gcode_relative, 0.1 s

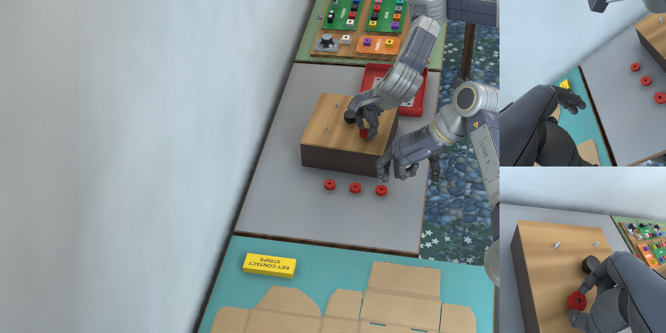R 505 -61 98, 1 0 -100, 59 -81 0, 11, tips 15 28 124, 15 64 125, 7 45 63, -10 43 56, -22 42 51. L 401 185 191, 0 0 -100, -100 0 0, 84, tips 15 3 125, 24 -96 125, 7 -96 125, -10 -40 66, -21 -39 59. Base. Camera 425 1342 1288, 19 -71 -67, -98 -17 -10

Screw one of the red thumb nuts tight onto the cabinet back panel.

T1 G91 G1 X0.0 Y0.6 Z0.0 A0.0 B-0.1 C2.0 S0.0
T1 M100 (thumb) -1.1 -1.1 0.6
T2 G91 G1 X0.0 Y0.0 Z0.0 A0.0 B0.0 C0.0 S83.9
